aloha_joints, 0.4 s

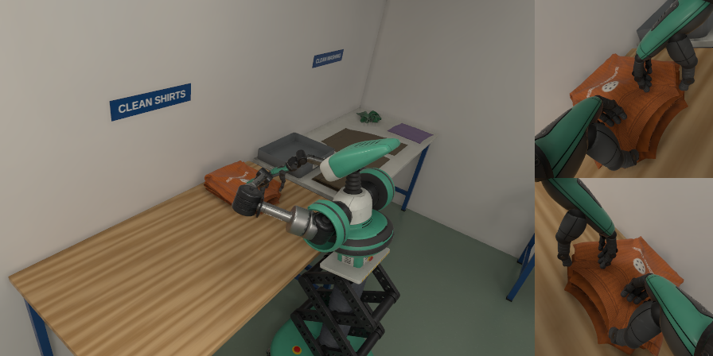R joints 70 52 -54 111 65 -66 27, 549 -118 895, -2 14 -99, 88 47 4, 56, tips 15 11 124, 21 83 125, 4 82 125, -12 84 122, -28 83 110. L joints 119 36 -110 107 70 -46 62, 548 5 896, -2 -14 -99, -92 40 -3, 56, tips 15 -11 124, 21 -82 125, 4 -82 125, -12 -83 121, -28 -84 109. Torso joints 181. Base. Camera -441 1274 1964, 51 -69 -51, -75 -65 11
[2.074, 0.632, -1.928, 1.874, 1.230, -0.806, 1.077, 0.58, 0.015, -0.011, 0.124, 0.021, -0.082, 0.125, 0.004, -0.082, 0.125, -0.012, -0.083, 0.121, -0.028, -0.084, 0.109, 1.221, 0.908, -0.948, 1.943, 1.140, -1.159, 0.465, 0.59, 0.015, 0.011, 0.124, 0.021, 0.083, 0.125, 0.004, 0.082, 0.125, -0.012, 0.084, 0.122, -0.028, 0.083, 0.110, 0.181, 0.000, 0.000, 0.000]

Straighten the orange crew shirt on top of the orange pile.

[2.068, 0.639, -1.931, 1.871, 1.227, -0.799, 1.068, 0.30, 0.015, -0.026, 0.124, 0.021, -0.069, 0.125, 0.004, -0.069, 0.125, -0.012, -0.071, 0.122, -0.028, -0.072, 0.109, 1.213, 0.912, -0.949, 1.940, 1.138, -1.151, 0.459, 0.30, 0.015, 0.025, 0.124, 0.021, 0.070, 0.125, 0.004, 0.069, 0.125, -0.012, 0.071, 0.122, -0.028, 0.071, 0.109, 0.181, 0.000, 0.000, 0.000]
